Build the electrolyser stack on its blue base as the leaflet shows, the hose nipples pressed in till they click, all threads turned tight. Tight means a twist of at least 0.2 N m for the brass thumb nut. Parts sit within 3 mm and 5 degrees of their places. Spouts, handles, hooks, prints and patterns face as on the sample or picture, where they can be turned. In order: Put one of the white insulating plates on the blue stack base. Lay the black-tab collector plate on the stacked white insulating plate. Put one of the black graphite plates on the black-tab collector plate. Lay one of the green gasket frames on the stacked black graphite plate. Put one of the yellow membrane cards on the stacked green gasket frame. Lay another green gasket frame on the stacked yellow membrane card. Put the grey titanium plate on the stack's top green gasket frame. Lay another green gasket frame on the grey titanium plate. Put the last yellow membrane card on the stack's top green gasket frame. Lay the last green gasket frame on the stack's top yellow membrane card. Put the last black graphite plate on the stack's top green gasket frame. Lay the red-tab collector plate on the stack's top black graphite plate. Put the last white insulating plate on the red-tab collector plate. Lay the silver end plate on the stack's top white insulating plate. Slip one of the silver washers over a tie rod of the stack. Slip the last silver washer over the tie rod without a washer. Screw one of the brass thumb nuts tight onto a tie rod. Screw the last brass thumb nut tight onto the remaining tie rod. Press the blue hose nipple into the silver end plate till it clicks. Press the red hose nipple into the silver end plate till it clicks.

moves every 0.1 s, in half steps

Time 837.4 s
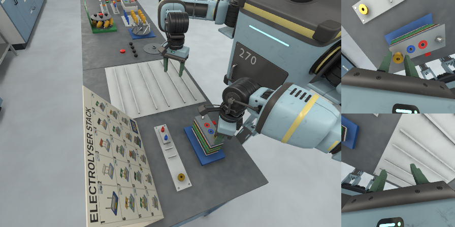C550 R509613405500600499409500540065e500567481 L550625325500600500519500598034e606556274

L500500500502390501500
L500500500500390500500
L500500500500392500500e500500500
L500500500502392501500
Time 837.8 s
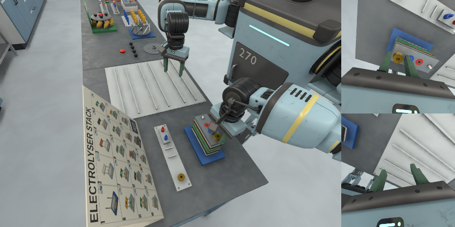C550 R509613405500600499409500540065e500566481 L550625325500600500443500582034e607556274

L500500500502392501500e500496500
L500502500500390500500
L500500500500390500500
L500498500502394501500e502498501
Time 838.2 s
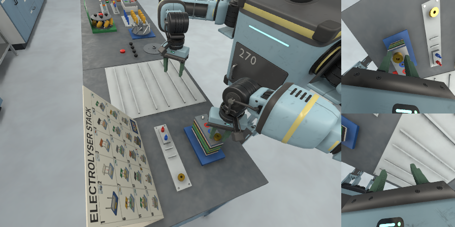C550 R509613405500600499409500540065e500567481 L550625325500600500401500515034e606556274

L500500500502402501500
L500500500500420500500
L500502500500454500500
L500500500500484500500
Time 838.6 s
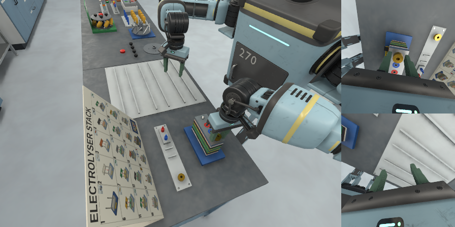C550 R509613405500600499409500540065e500567481 L550626325500600500405500469034e607556274

L500500500
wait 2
L500498500
L499496502500500500485
hold
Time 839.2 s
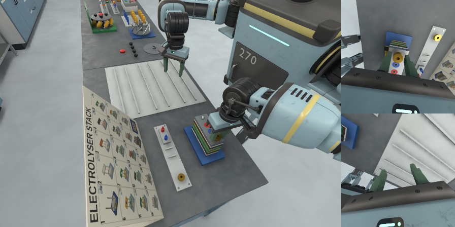C550 R509613405500600499409500540065e500566481 L550625325500600500405500468027e607556274

L500498500
hold
L500498500500508500500
L500498500500538500493
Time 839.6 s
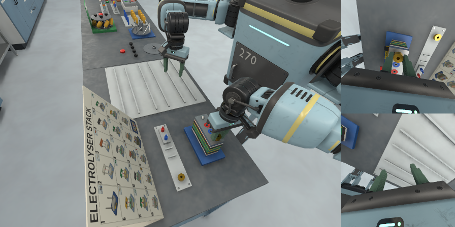C550 R509613405500600499409500540065e500567481 L550625325500600500404500470025e607556274

L500498500500570500504e500494500
L500498500500592500500
L498498499500604500500
L498498499500608500500e500500500
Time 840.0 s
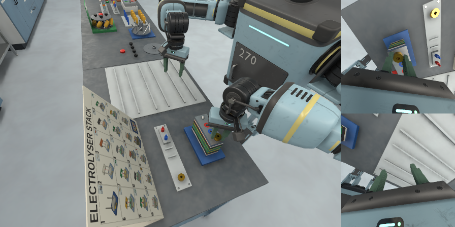C550 R509613405500600499409500540065e500567481 L550625325500600501405500532025e607556274

L498498499499608502500
L498498499499610502500
L498498499500610500500e499498502
L497498501500608500500
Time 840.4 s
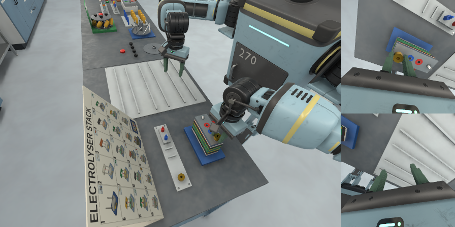C550 R510613405500600499409500540065e500567481 L550625325500600501457499590025e607556274

L497498501499608502500
L497498501499610502500e501498498
L497498501500610500500
L497498501498610499500
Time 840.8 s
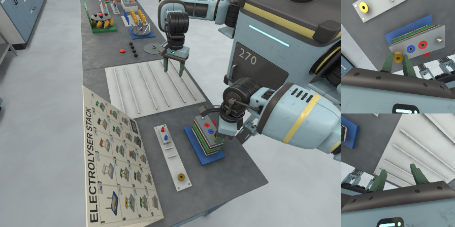C550 R510613405500600499409500540065e500567481 L550625325500600501535499594025e607556274

L497498501499610502500e499498502
L499498502499608502500
L499498502500608500500
L499498502500610500500e500498500
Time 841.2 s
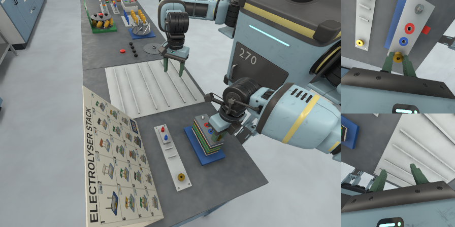C550 R509613405500600499409500540065e500566481 L550625325500600500592500540025e607557274

L499498502500610500500
L499498502500610500500
L499498502500610500500e500498500
L499498502500608500500
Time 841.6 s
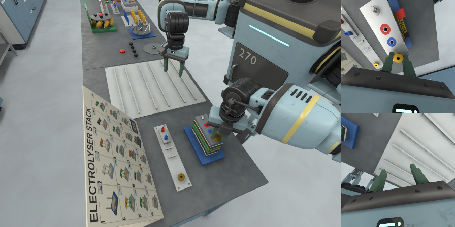C550 R509613405500600499409500540065e500567481 L550625325500600500592500461025e607556274

L499498502500608500500
L499498502500610500500e500498500
L499498502500610500500
L499500502500610500500
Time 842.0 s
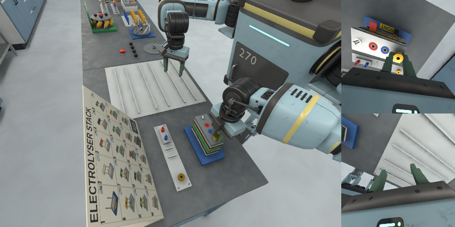C550 R509613405500600499409500540065e500567481 L550625325500600501536501407025e607556274

L499500502500606500500e500498500
L500500500497598501500
L500500500499582502510
L500500500500546500509
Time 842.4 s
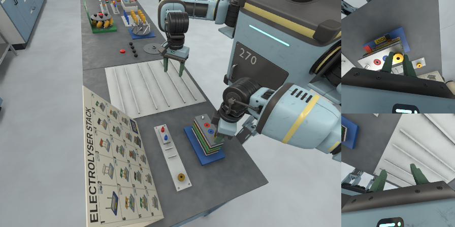C550 R509613405500600499409500540065e500566481 L550625325499600501467500406032e607557274

L500500500498516499500
hold
L500500500500492500500
L500500500500462500500
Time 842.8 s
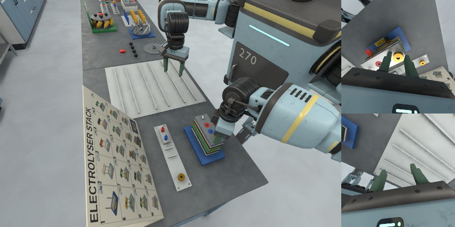C550 R509613405500600499409500540065e500567481 L550625325500600500462500408034e607557274

L500500500500430500500e500496500
L500500500500406500500
L500498500502396501500
L500500500502392501500e501498498
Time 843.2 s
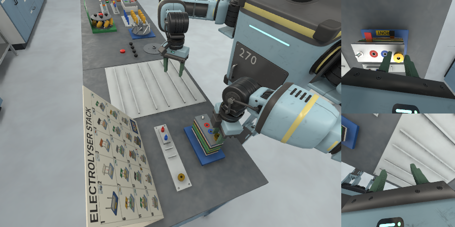C550 R509613405500600499409500540065e500566481 L550625325500600500523500403034e607557274

L500500500500392500500
L500500500500392500500
L500498500500390500500e500498500
L503500499500390500500
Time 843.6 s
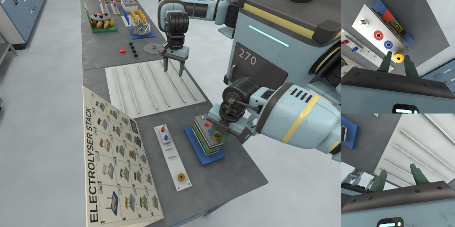C550 R509613405500600499409500540065e500567481 L550625325500600500586500449034e607556274

L500500500500392500500
L500500500500392500500e499498502
L500500500500390500500
L500500500502390501500
